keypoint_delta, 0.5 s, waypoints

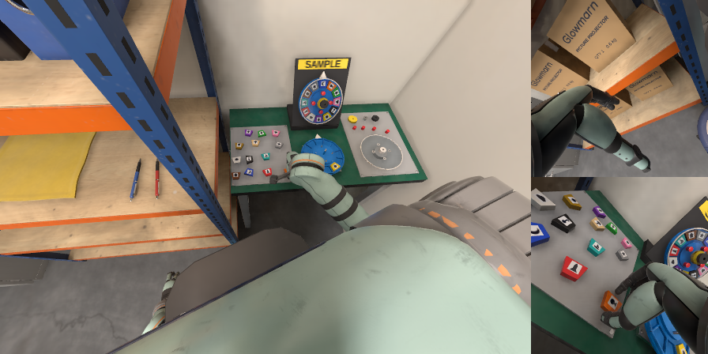R 104 576 316, 1 100 0, 0 0 100, 20, tips 13 17 104, 13 62 105, 5 36 62. L -280 822 -45, 0 100 0, 42 0 -91, 81, tips 13 10 103, 18 -89 104, 3 -90 105. Base. Camera 903, 4 89 45, 100 -4 0

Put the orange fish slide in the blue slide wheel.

R499504499500500508500500496t500505500i500495500m500500500 L500500500t500500500i500500500m500500500 B500500500
